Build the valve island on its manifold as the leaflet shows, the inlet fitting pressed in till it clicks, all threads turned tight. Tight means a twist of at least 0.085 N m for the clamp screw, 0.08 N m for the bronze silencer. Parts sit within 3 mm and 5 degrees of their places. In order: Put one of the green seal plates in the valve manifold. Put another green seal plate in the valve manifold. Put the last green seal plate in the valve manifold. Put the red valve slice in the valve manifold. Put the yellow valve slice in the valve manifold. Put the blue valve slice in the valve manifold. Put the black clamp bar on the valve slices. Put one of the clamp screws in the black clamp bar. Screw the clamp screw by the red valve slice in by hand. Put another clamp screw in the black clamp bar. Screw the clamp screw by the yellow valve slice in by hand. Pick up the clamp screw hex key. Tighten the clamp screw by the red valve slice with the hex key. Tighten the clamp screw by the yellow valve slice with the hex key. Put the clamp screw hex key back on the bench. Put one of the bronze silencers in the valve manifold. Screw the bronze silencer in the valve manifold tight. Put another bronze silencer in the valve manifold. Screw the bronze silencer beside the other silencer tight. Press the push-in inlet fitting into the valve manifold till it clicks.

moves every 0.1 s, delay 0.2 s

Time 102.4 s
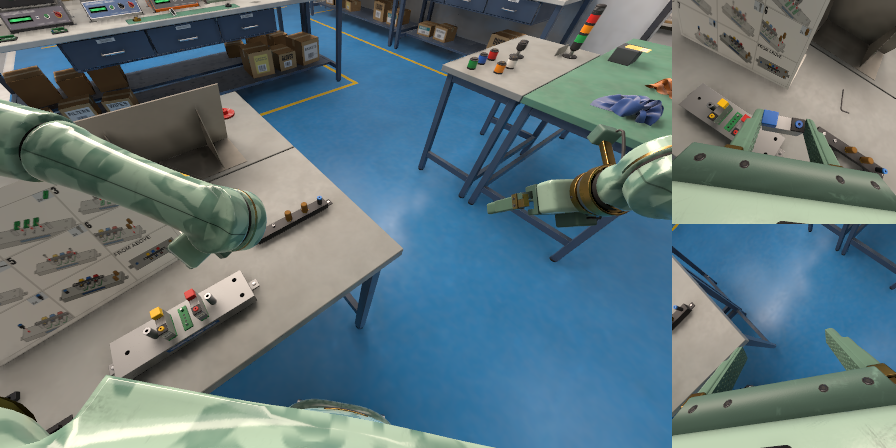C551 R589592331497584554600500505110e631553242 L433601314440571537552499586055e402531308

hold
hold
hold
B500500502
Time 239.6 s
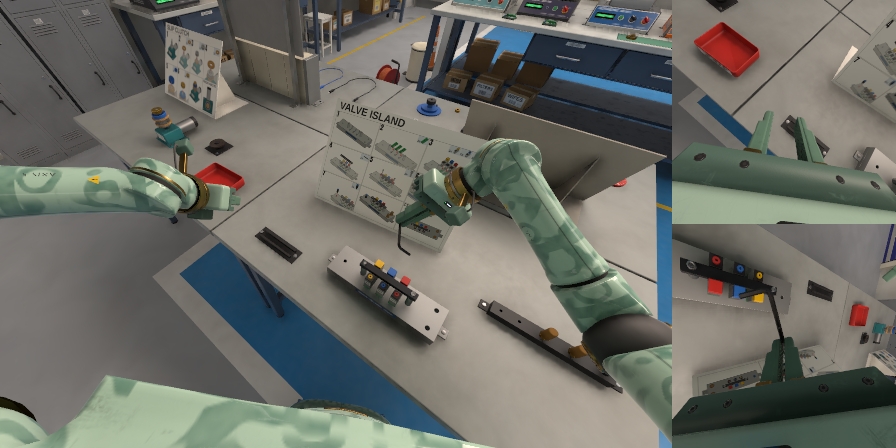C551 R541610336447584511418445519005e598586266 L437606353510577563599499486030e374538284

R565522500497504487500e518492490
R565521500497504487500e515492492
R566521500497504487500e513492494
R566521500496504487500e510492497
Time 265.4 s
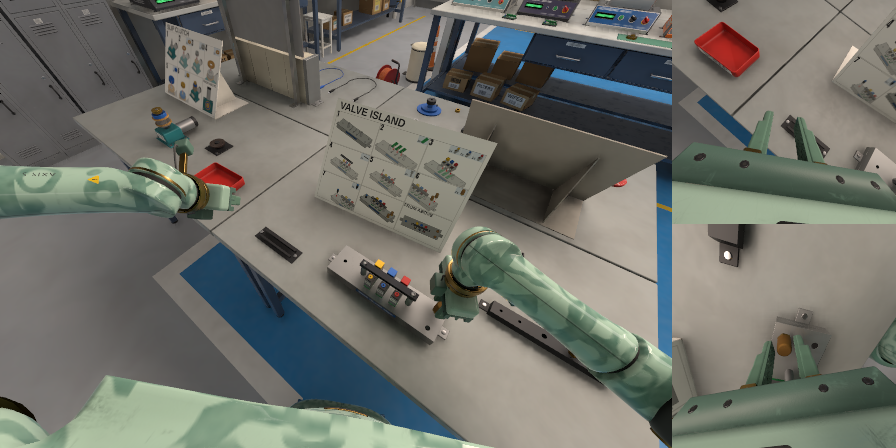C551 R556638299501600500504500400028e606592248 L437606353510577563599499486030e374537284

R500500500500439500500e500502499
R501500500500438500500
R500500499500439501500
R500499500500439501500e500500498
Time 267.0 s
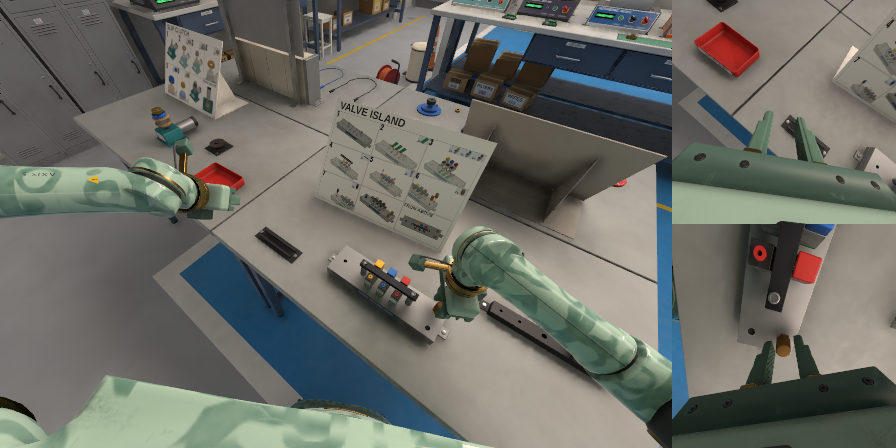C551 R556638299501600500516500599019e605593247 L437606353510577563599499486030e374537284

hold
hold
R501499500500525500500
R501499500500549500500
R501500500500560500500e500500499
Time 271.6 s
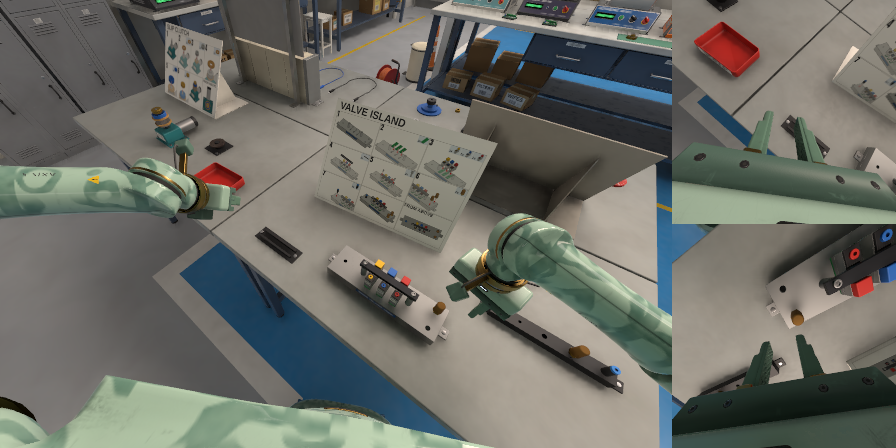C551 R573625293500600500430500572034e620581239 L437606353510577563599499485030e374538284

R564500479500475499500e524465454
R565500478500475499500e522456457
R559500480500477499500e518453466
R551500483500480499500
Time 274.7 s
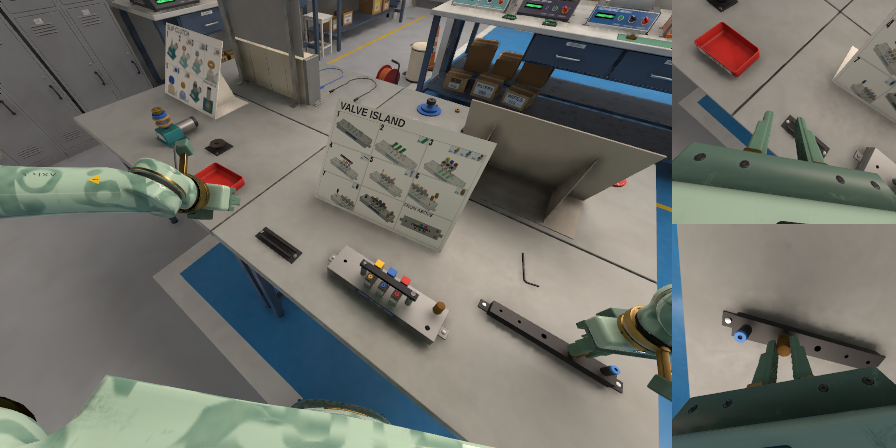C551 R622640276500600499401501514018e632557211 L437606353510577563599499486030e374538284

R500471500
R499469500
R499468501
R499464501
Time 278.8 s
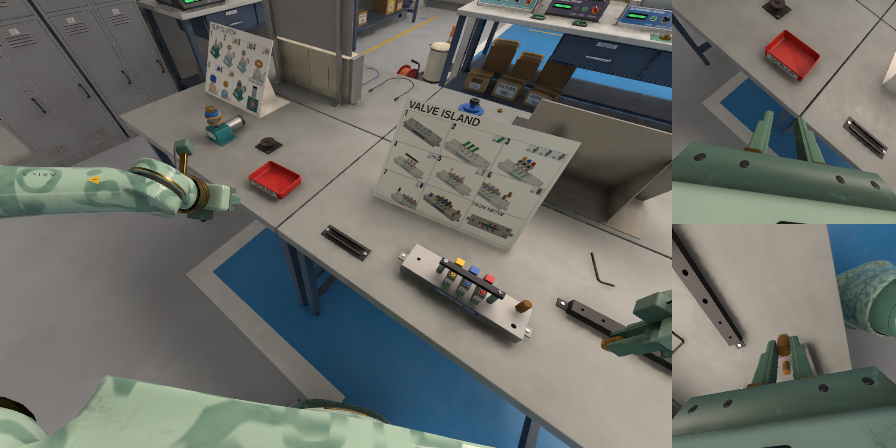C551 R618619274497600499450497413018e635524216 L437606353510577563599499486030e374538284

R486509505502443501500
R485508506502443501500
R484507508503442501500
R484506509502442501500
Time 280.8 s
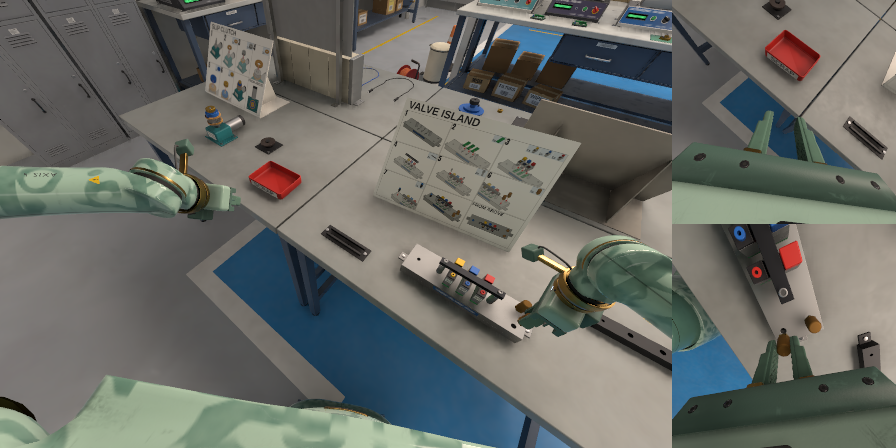C551 R596631290501600500573499568018e626575224 L437607353510577563599499486030e374538284

R500508500
R500509500
R499509500
R499506500
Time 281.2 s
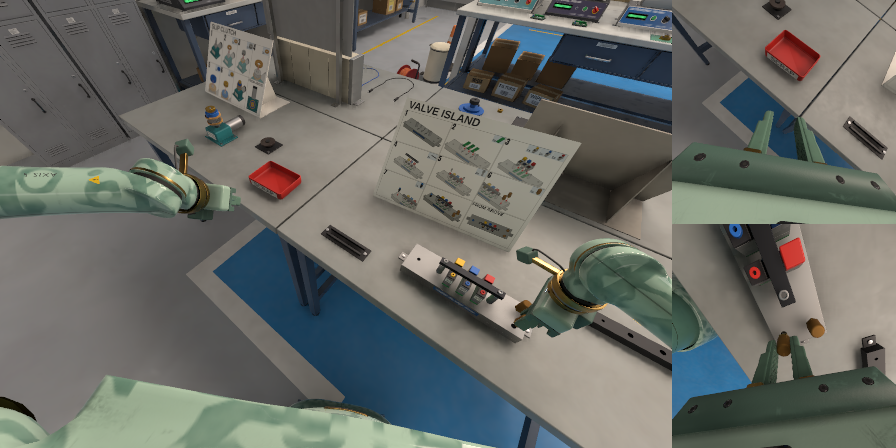C551 R596635290501600499573500568018e624577224 L437607353510577563599499486030e374538284

R500502499
hold
hold
R500501500
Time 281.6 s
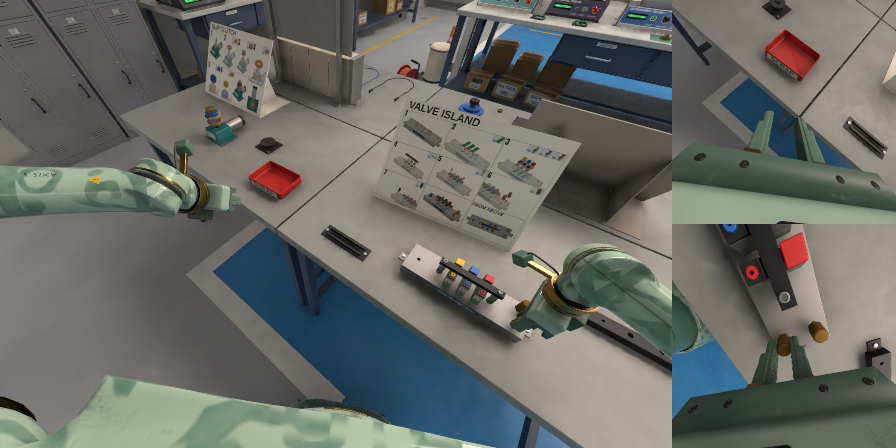C551 R596637290501600499573500568018e624578224 L437607353510577563599499486030e374538284

R500502500500504500500
R500502500500524500500
R500501500500547500500e499502499
R500501500500559500500
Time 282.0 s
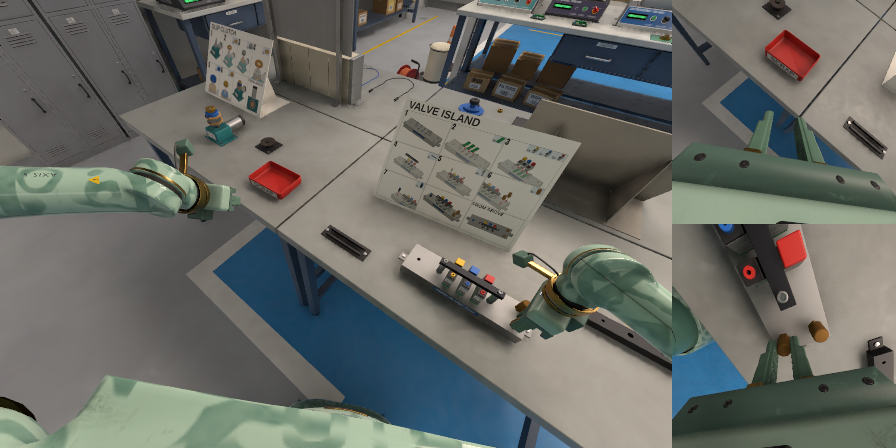C551 R596637290501600499581500558018e624578224 L437607353510577563599499486030e374538284

R500501500500561500500
R500501500500562500500e500501499
R501501500500563500500
R501501500500563500500
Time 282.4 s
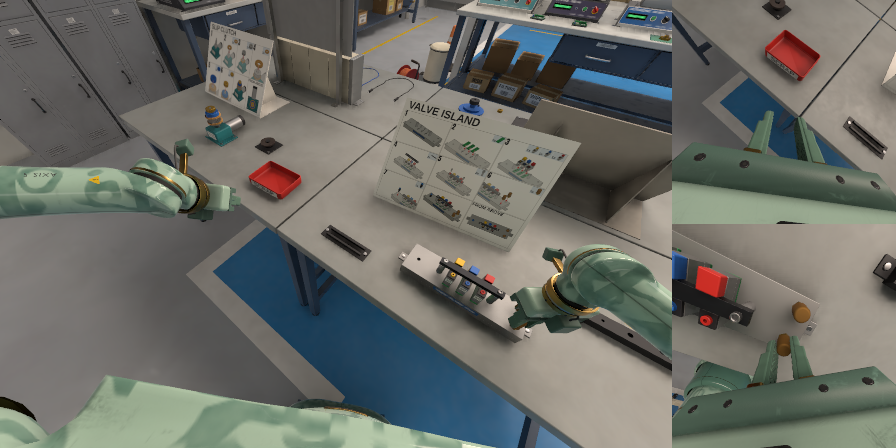C551 R596637290500600499597499477018e624578224 L437607353510577563599499486030e374538284

R501501500500561500500e499501499
R500501500500562500500
R500501500500562500500
R501501500500562500500e500501499
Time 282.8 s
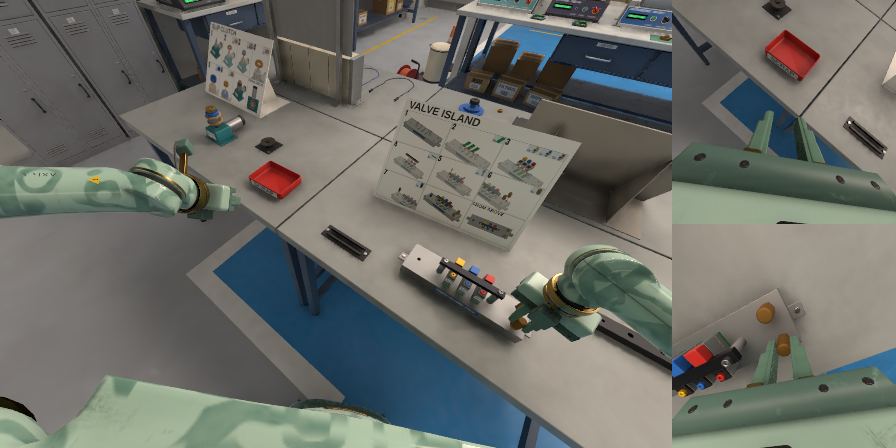C551 R596637290500600499544499410018e624578224 L437606353510577563599499486030e374538284

R501501500500561500500
R501501500500562500500
R501501500500563500500e499501500
R500501500500562500500
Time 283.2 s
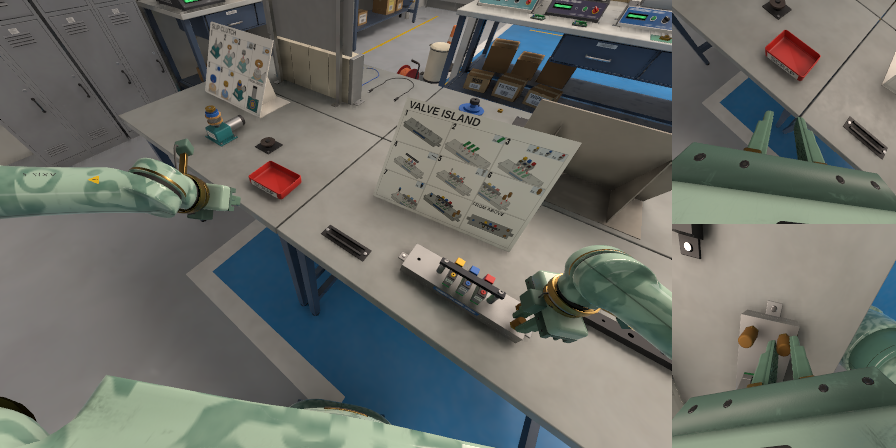C551 R596637290500600500458500409018e624578224 L437606353510577563599499486030e374538284

R500501500500562500500
R500501500500562500500e499501500
R500501500500562500500
R500501500500561500500
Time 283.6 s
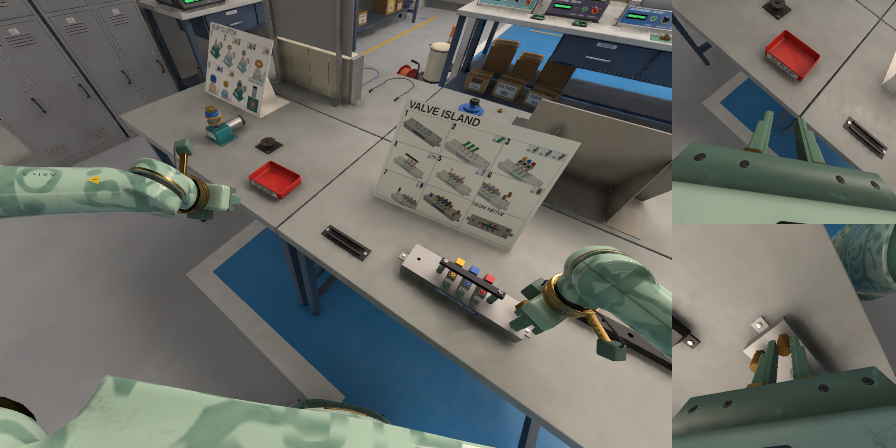C551 R596637290501600500403501476018e624578224 L437606353510577563599499486030e374538284

R500501500500561500500e499502500
R500501500500553500500
R500501500500543500500
R500501500500525500500
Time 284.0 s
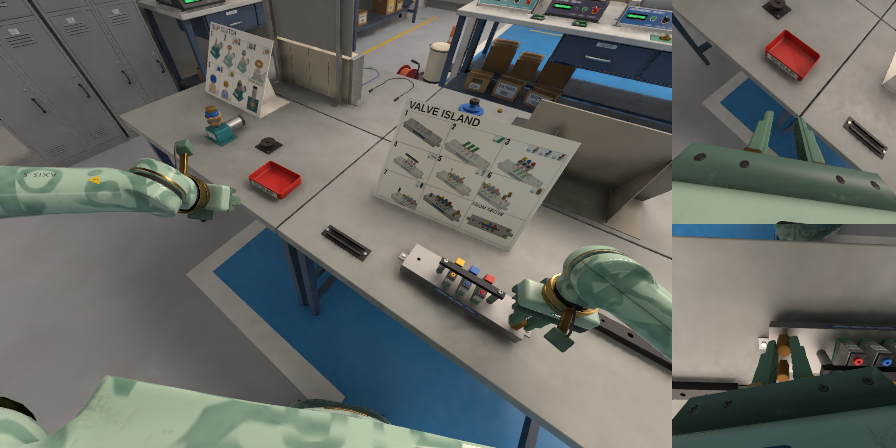C551 R596637290501600500417501556018e624578224 L437607353510577563599499486030e374538284

R500501500500510500510
hold
hold
hold
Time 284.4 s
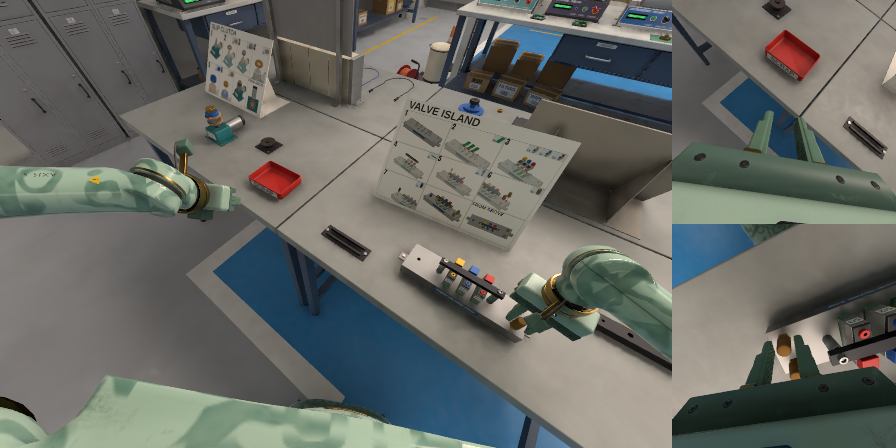C551 R596638290501600499431501573028e624578224 L437607353510577563599499486030e374538284

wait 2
R500499499500476500500
R500499499500451500500e499501499
R501499500500439500500
R500499500500438500500
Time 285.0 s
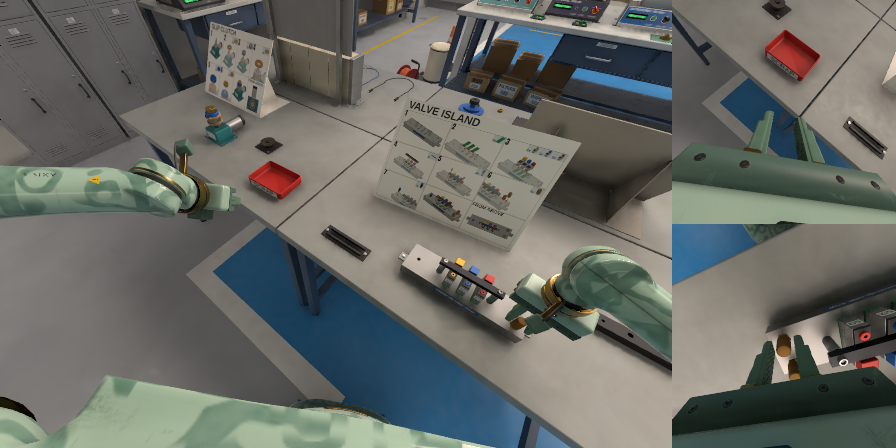C551 R596638290501600499417501556028e624578224 L437606353510577563599499486030e374538284

R500499500500439500500e500501500
R500499500500439500500
R500499500500438500500
R500499500500439500500e500500500
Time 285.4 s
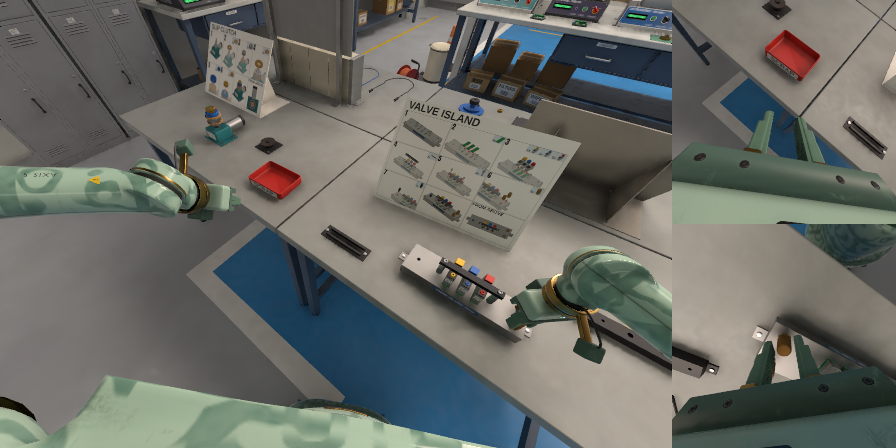C551 R596637290501600500404501471028e624578224 L437606353510577563599499486030e374538284

R500500499500439500500
R500500499500439500500
R500500500500438500500e499501499
R500500500500439500500
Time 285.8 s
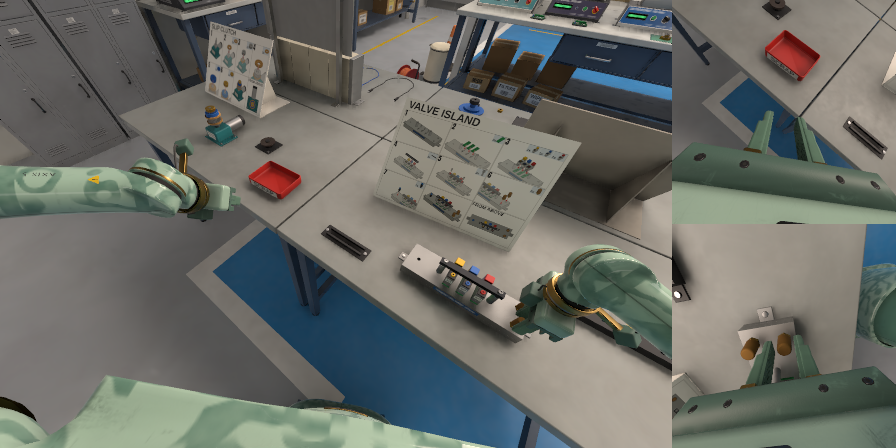C551 R596637290500600499473499404028e624578224 L437606353510577563599499486030e374538284

R500500500501440500500
R500499500501440500500e500501499
R500499499500439500500
R500500499500439500500
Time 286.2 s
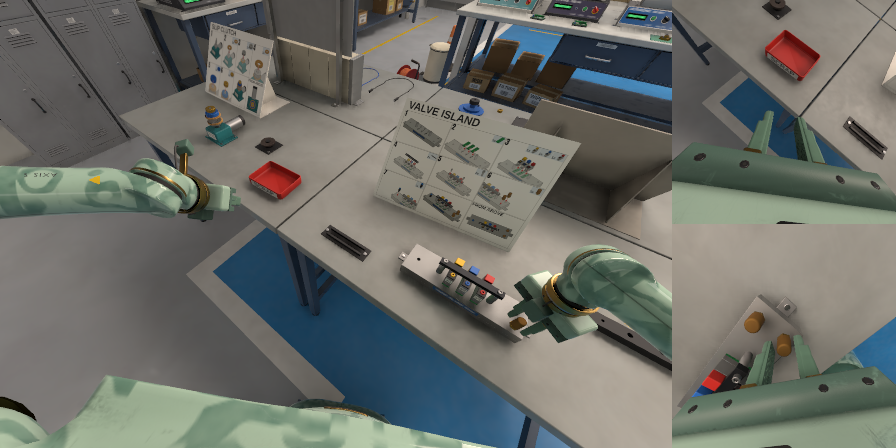C551 R596637290500600499557499418028e624578224 L437607353510577563599499486030e374538284

R500500500500439500500e500501500
R500500500501440500500
R500499500501439500500
R500499499500441500500e499501499
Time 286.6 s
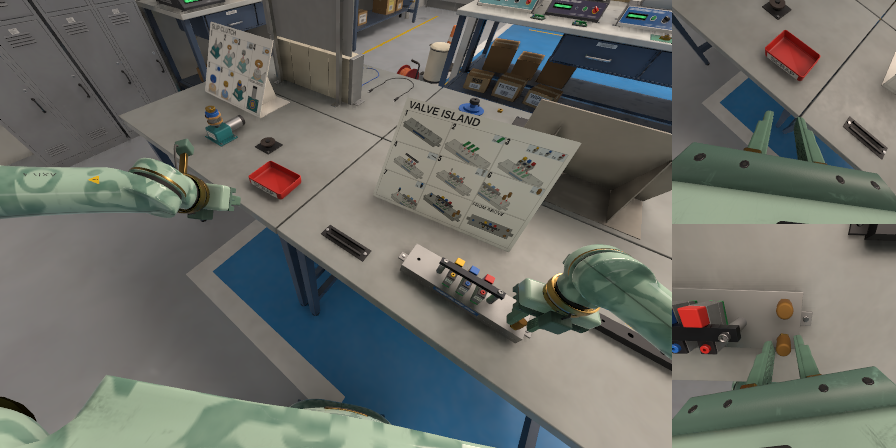C551 R596637290500600499600500492028e624578224 L437606353510577563599499486030e374537284

R500500500500448500500
R500500500500457500500
R500500500500475500500
R500499499500491500472
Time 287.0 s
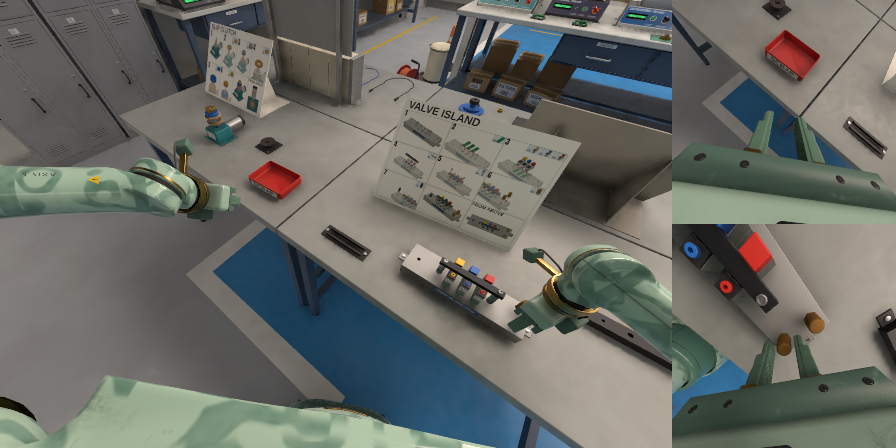C551 R596637290501600499582500557028e624578224 L437606353510577563599499486030e374538284

hold
hold
hold
hold
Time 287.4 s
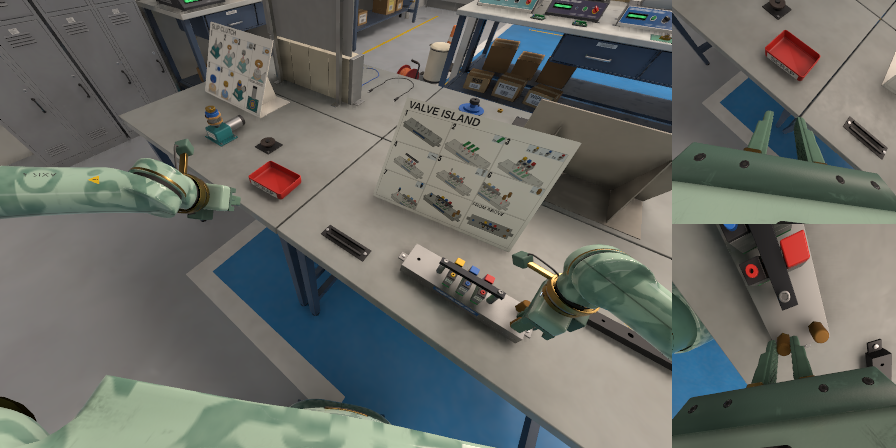C551 R596637290501600499573500569018e624578224 L437606353510577563599499486030e374538284

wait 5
R500499499500525500500
R500499499500549500500e500501499
R500499499500561500500
R500499499500562500500
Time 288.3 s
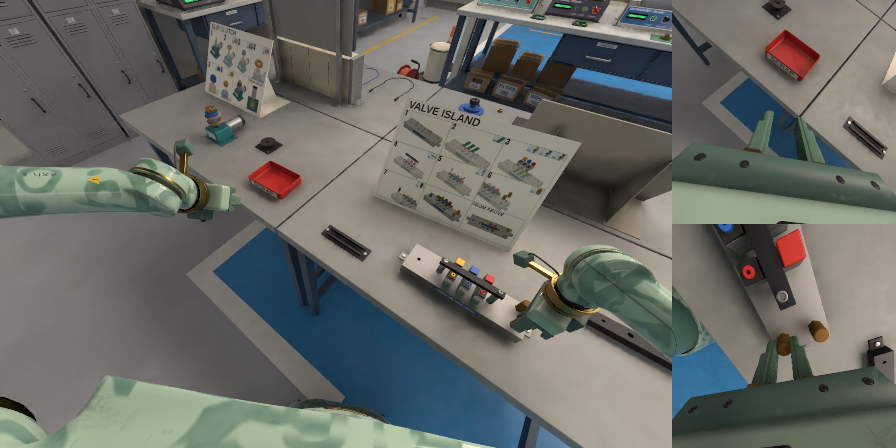C551 R596637290500600499591500541018e624578224 L437606353510577563599499486030e374538284

R500499499500561500500e500500500
R500499499500560500500
R500499499500562500500
R500499499500562500500e500499500
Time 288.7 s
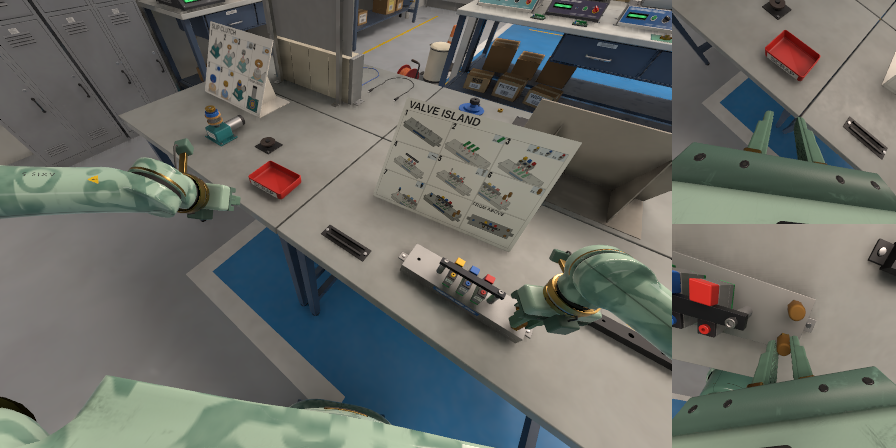C551 R596637290500600499590499456018e624578223 L437606353510577563599499486030e374537284

R500499499500561500500
R500499499500561500500
R500499499500561500500e500500500
R500499499500561500500
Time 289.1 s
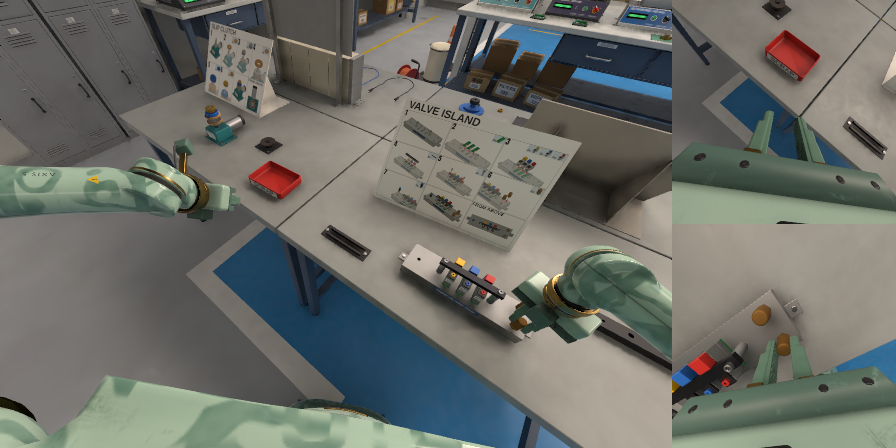C551 R596637290501600500522500402018e624578224 L437606353510577563599499486030e374538284

R501499499500561500500
R501499499500561500500e499501500
R501499499500561500500
R501499499500560500500
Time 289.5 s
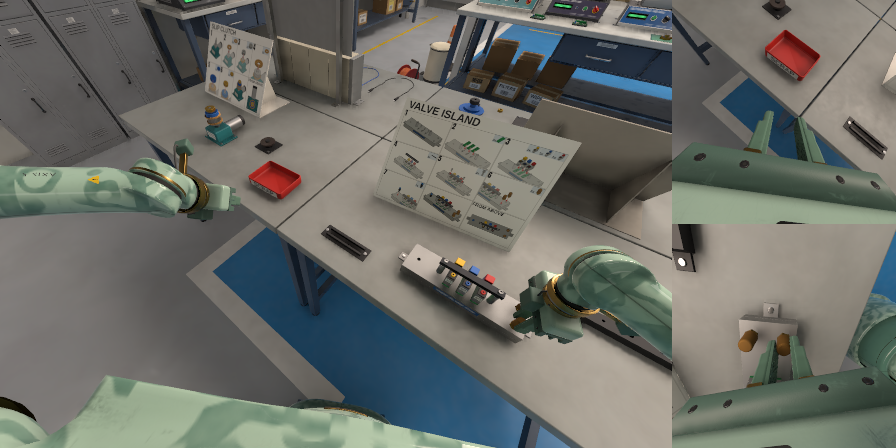C551 R596637290501600500438500422018e624578223 L437606353510577563599499486030e374538284

R500499499500561500500e500500500
R500499499500561500500
R500499499500561500500
R501500499500559500500e500500500
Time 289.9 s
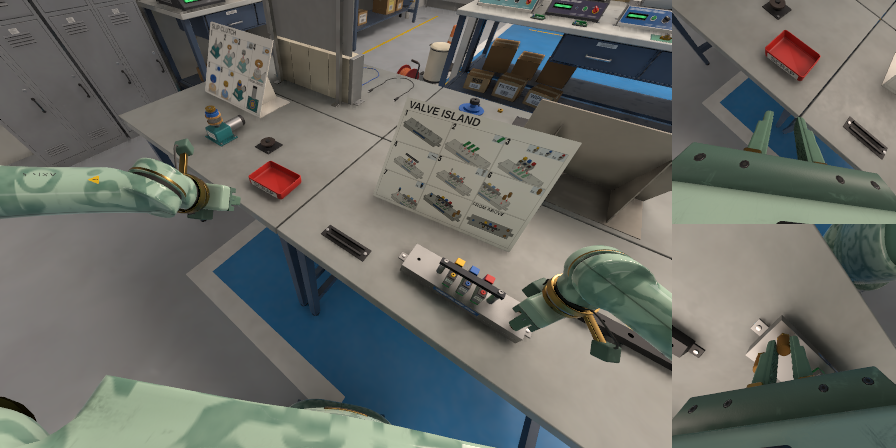C551 R596637290501600500400501498018e624578223 L437606353510577563599499486030e374538284

R501499499500553500500
R500499499500542500500
R500499499500525500500
R500499499500509500510
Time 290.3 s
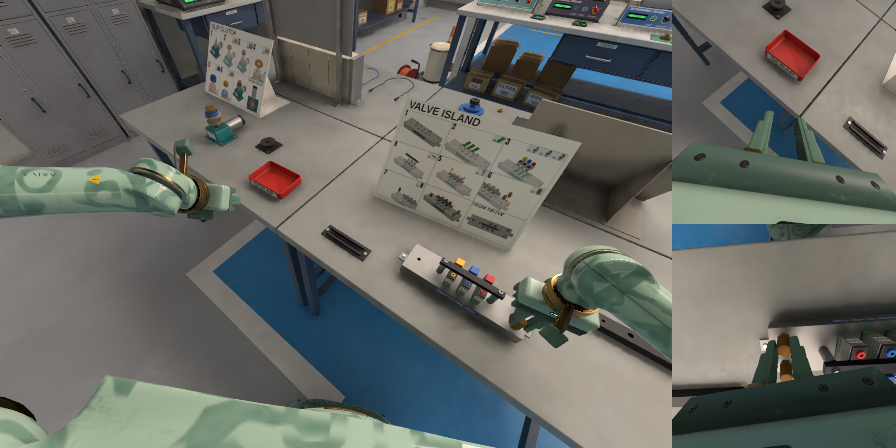C551 R596637290501600499426501567018e624578224 L437606353510577563599499486030e374538284

hold
R500500499500500500500
R500500500
hold
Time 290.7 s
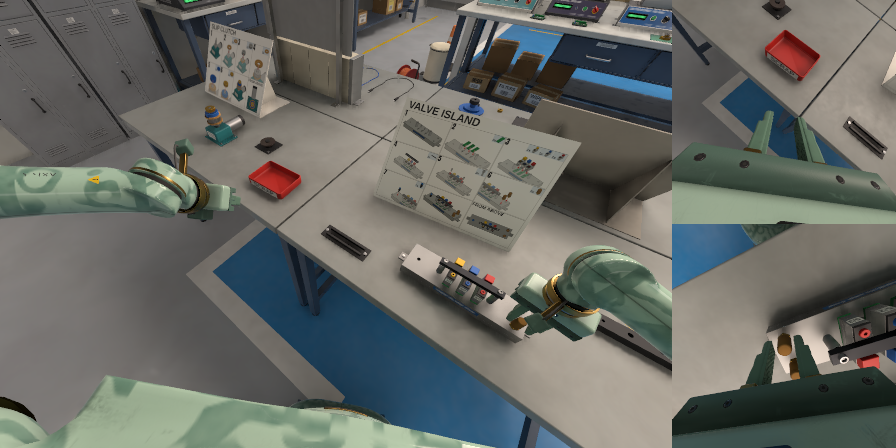C551 R596637290501600499432501573028e624578224 L437606353510577563599499486030e374538284

hold
hold
R500500500500475500500
R500500500500451500500e499502499
R500499500500439500500
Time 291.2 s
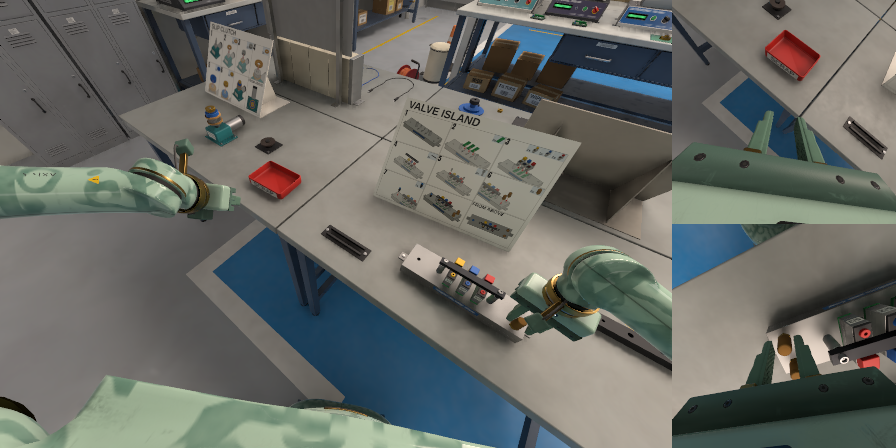C551 R596637290501600499423501564028e624578224 L437606353510577563599499486030e374538284

R500499499500439500500
R500500499500438500500e500500499
R500500500500438500500
R500500500500439500500
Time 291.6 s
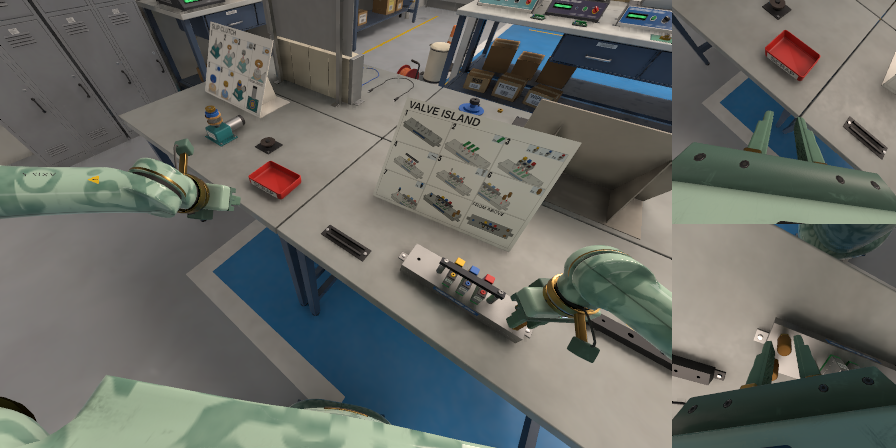C551 R596637290501600500402501482028e624578224 L437606353510577563599499486030e374538284

R500499500500439500500e499501499
R500499499500438500500
R500500499500438500500
R500500500500439500500
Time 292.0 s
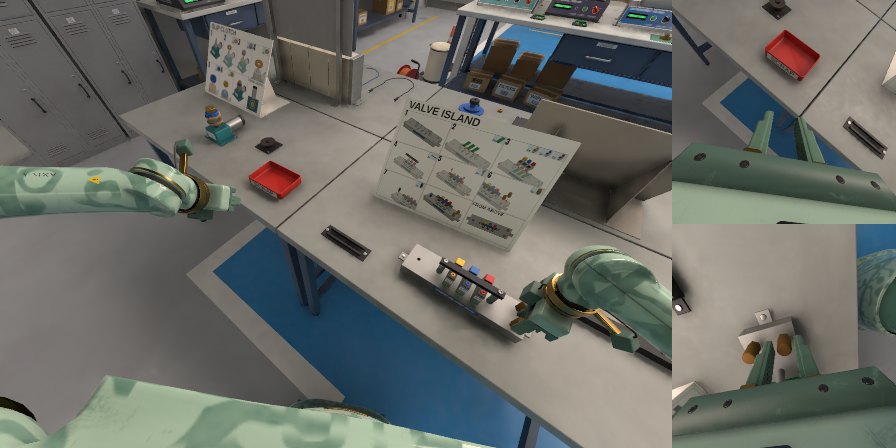C551 R596637290500600499452500412028e624578224 L437607353510577563599499486030e374538284

R500500500501439500500e499502499
R500499500501438500500
R500500499500439500500
R500499500500439500500e500501500
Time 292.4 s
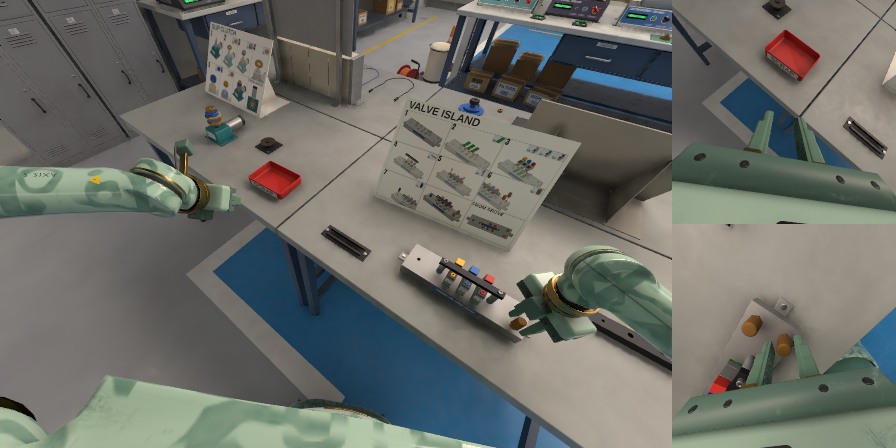C551 R596637290500600499547499412028e624578223 L437606353510577563599499486030e374538284

R500500500500438500500
R500500500500439500500
R500499499501439500500
R500499499501439500500e499501498
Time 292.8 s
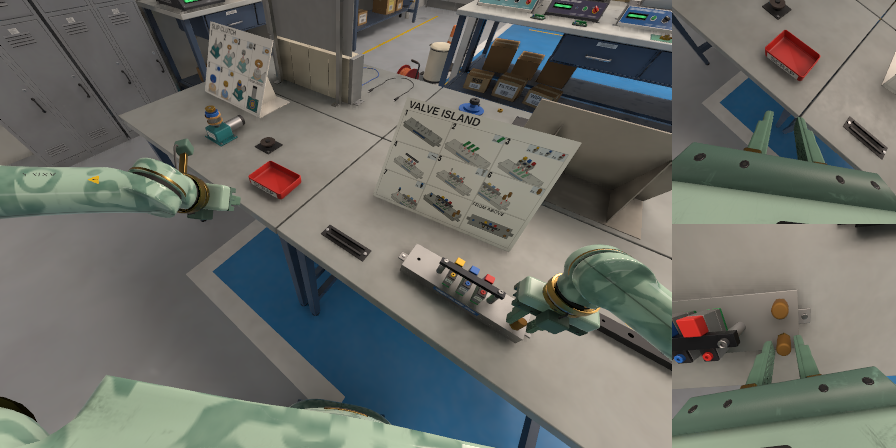C551 R596637290500600499598499481028e624578224 L437606353510577563599499486030e374537284

R500500500500440500500
R500500500500447500500
R500500500500458500500
R500500499500475500500
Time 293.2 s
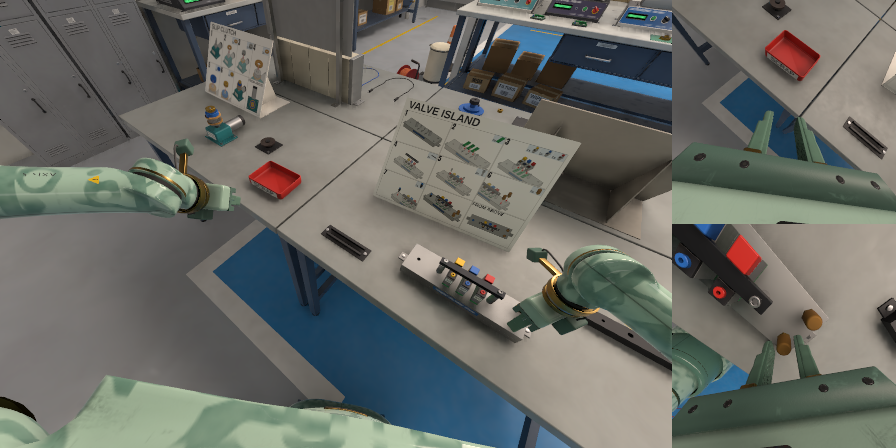C551 R596637290501600499586500551028e624578224 L437606353510577563599499486030e374538284

R500499500500491500472
R500499500
hold
hold
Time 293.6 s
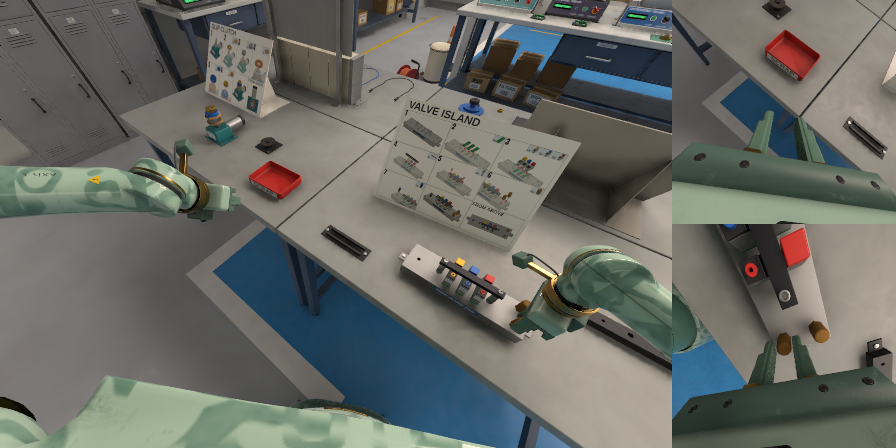C551 R596637290501600499573500569018e624578224 L437606353510577563599499486030e374538284

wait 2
R500500500500524500500e499503499
R500500500500549500500
R500500500500561500500
R500500500500562500500e499500499
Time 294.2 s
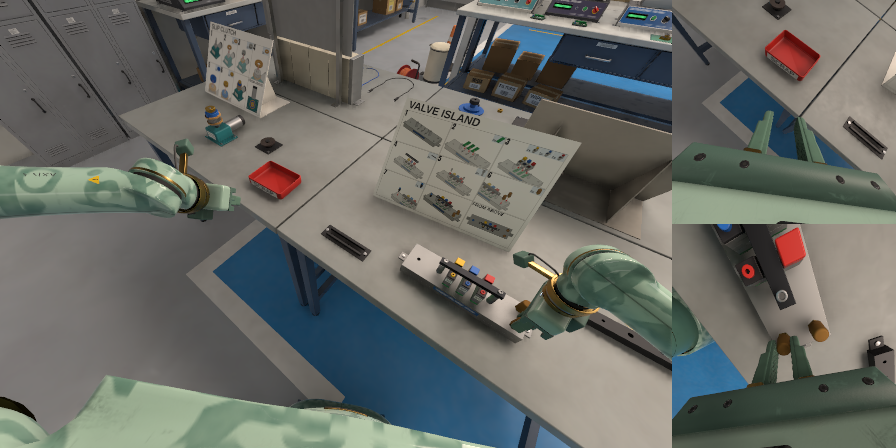C551 R596637290501600499586500551018e624578224 L437606353510577563599499486030e374538284

R500500500500561500500
R500500500500561500500
R501500500500561500500e500501499
R501500500500561500500
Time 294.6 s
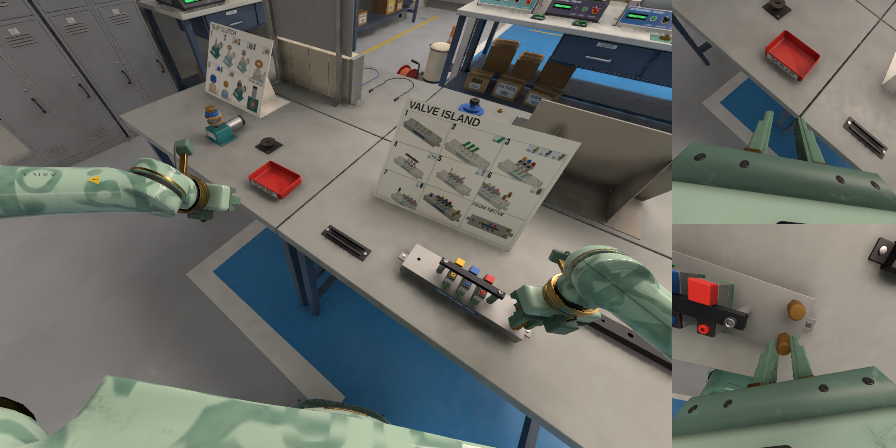C551 R596638290500600499594499465018e624578224 L437607353510577563599499486030e374538284

R501500500500561500500
R501500500500561500500e500500500
R501500500500561500500
R501500499500562500500
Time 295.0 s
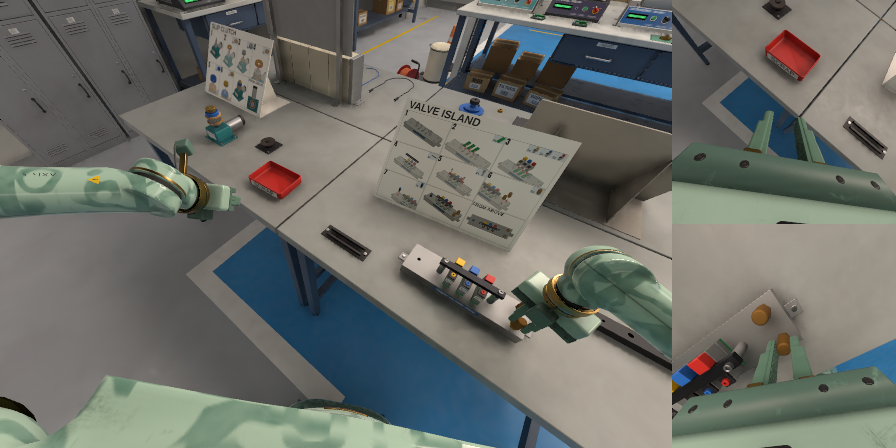C551 R595637290500600499523499403018e624578224 L437606353510577563599499486030e374538284

R501500499500561500500e499501499
R501500499500561500500
R501500499500561500500
R501500499499561500500e500500500
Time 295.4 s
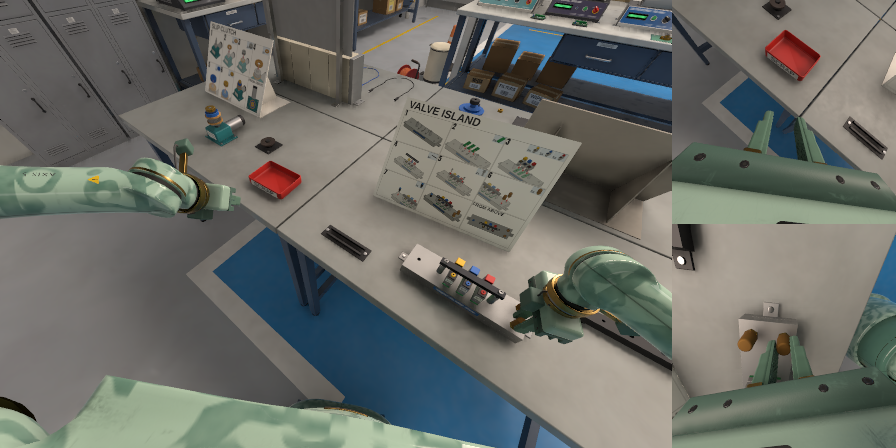C551 R595637290500600500439500421018e624578223 L437606353510577563599499486030e374537284

R501500499499561500500
R501500498500561500500
R501500498500562500500e500501500
R501500498499560500500
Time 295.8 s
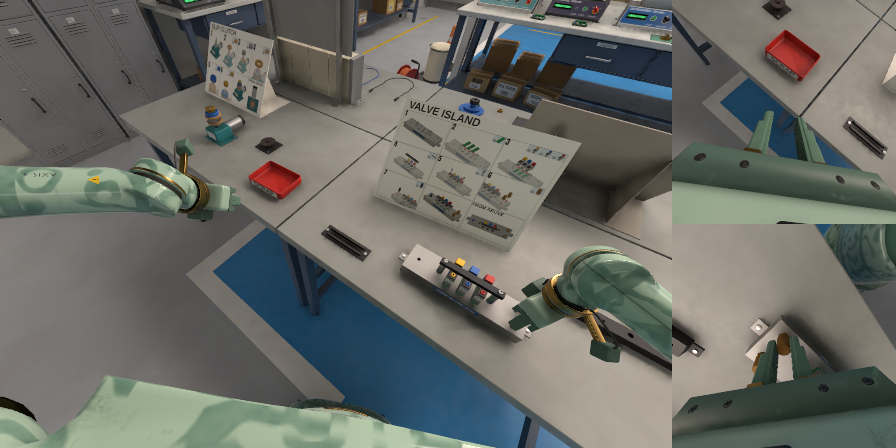C551 R596638290501600500401501486018e624578224 L437607353510577563599499486030e374538284

R500500498499552500500
R500500498500542500500
R500500498500525500500
R500500499499509500510
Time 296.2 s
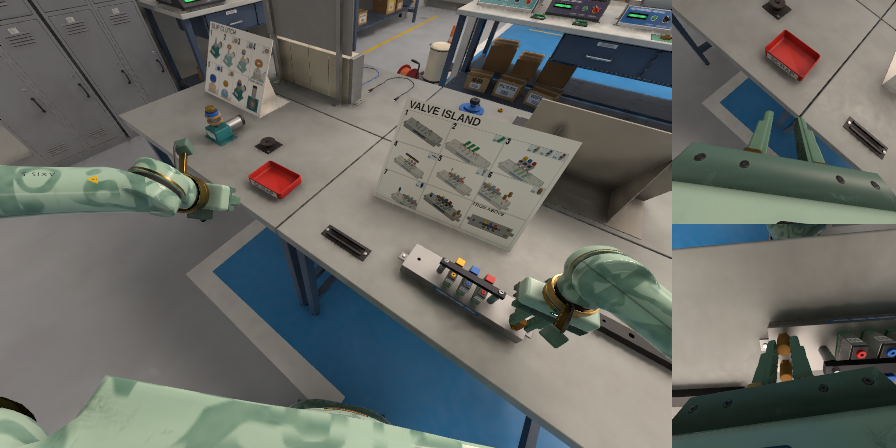C551 R596637290501600500426501567018e624578224 L437606353510577563599499486030e374537284

Re498503499
hold
hold
hold
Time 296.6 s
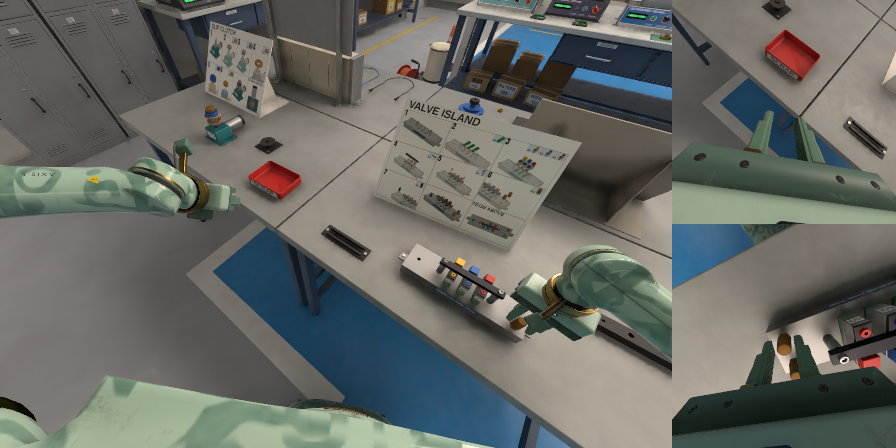C551 R596638290501600499432501573028e624578224 L437606353510577563599499486030e374538284

hold
hold
R500499499500476500500
R500500499500451500500
R500500500500439500500e500500499
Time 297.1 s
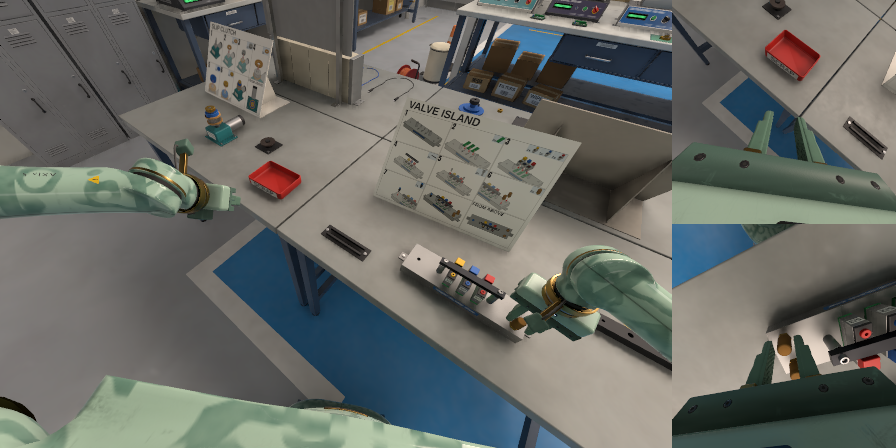C551 R596638290501600499423502564028e624578224 L437606353510577563599499486030e374538284

R500499500500439500500
R500499500500439500500
R500500500500438500500e499501499
R500500500500439500500
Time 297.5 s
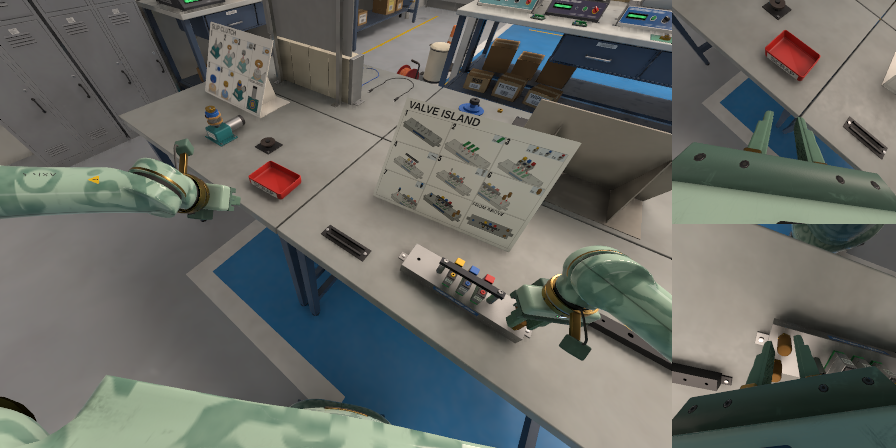C551 R596638290501600500400501492028e624578224 L437606353510577563599499486030e374538284

R500500499500439500500
R500500499500438500500e500501500
R500499500500439500500
R499499500500439500500
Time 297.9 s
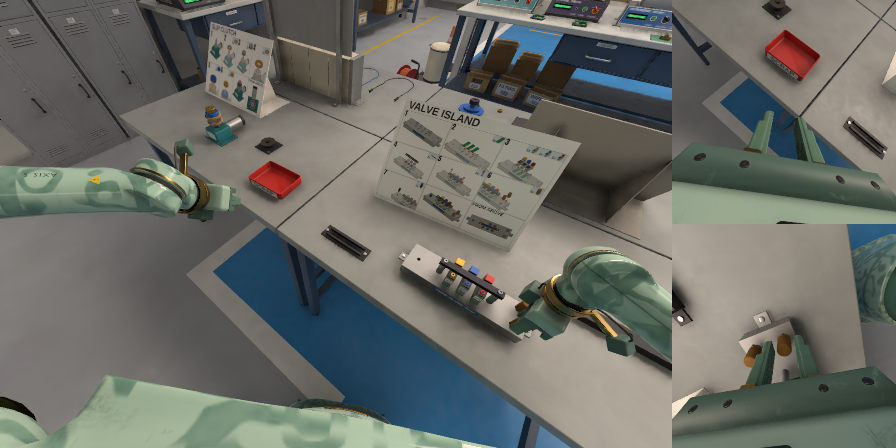C551 R596638290501600500453500412028e624578224 L437607353510577563599499486030e374538284

R500499500500438500500e499501500
R500500499500439500500
R500500499500439500500
R500500500501439500500
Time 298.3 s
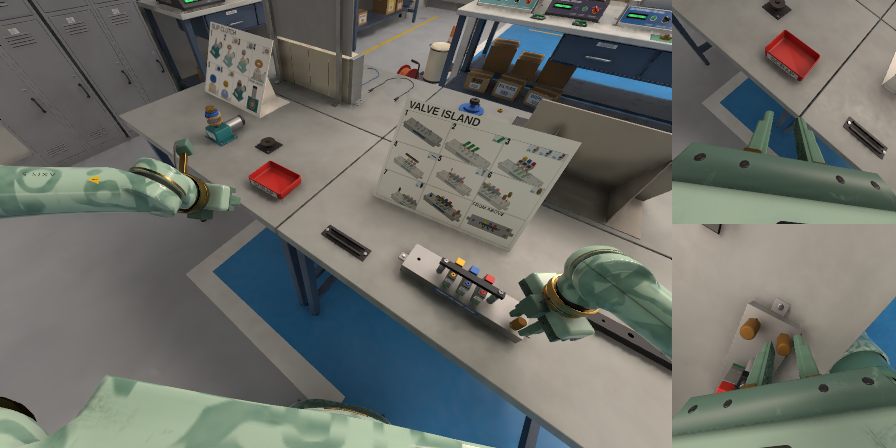C551 R596638290500600499538499407028e624578224 L437606353510577563599499486030e374538284

R500500500500439500500e500501499
R500500500500439500500
R500499500500438500500
R500499500500439500500e499501499
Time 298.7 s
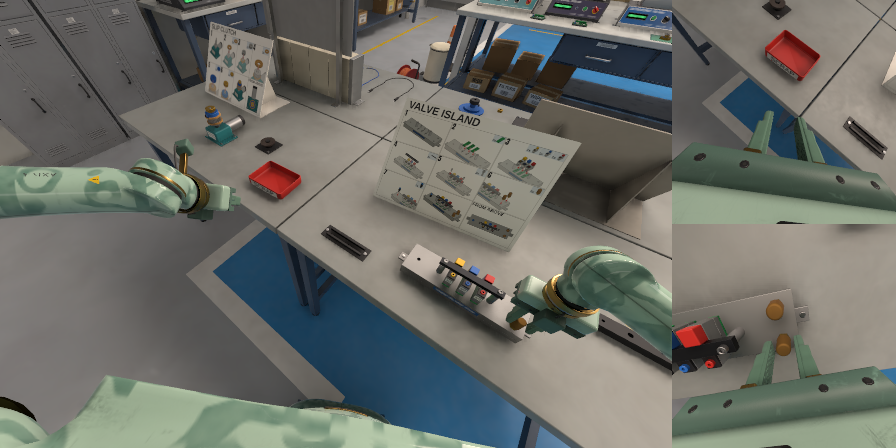C551 R596638290500600499592499460028e624578224 L437606353510577563599499486030e374538284

R500499499500440500500
R500500499500448500500
R500500500500458500500
R500500500500475500500
